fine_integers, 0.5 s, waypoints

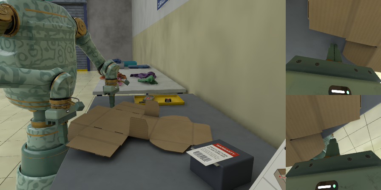R 334 -259 28, 1 -3 -100, 9 -100 3, 0. L 300 189 26, 0 0 -100, 8 -100 0, 0. Base. Camera 825 -831 353, -31 92 -23, 95 32 0
33426,-25910,2785,31106,1356,80,0,29986,18865,2638,-31352,-1206,26,0,0,0,0

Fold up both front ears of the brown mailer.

33833,-25109,4463,31266,1504,19,0,30364,19040,2832,-31276,-1479,18,500,-2,9,-1
